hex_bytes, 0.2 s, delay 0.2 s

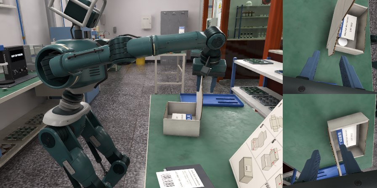R 241 229 798, 3 92 38, -98 -5 20, 41. L 321 234 1178, -15 82 -56, -98 -6 18, 40. Base. Camera 478, -1 30 96, 100 2 0

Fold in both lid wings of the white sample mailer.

7FE7F7994800800800A1B7F17F1995800800800A1E800800800
